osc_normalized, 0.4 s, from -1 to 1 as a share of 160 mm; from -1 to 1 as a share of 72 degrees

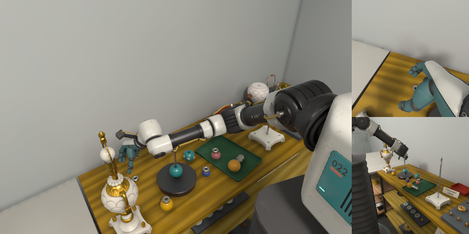R 437 -549 157, 39 23 -89, 24 -96 -15, 74, tips 15 2 124, 24 91 125, 7 91 125, -10 40 66, -22 39 60. Base. Camera 397 160 855, -21 -79 -58, -96 29 -6

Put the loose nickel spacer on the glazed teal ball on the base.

[-0.120, -0.234, -0.434, -0.140, 0.039, -0.117, -0.56, 0.000, 0.000, 0.000, 0.000, 0.000, 0.000, 0.000, 0.000, 0.000, 0.000, 0.000, 0.000, 0.000, 0.000, 0.000, 0.000, 0.000, 0.000]
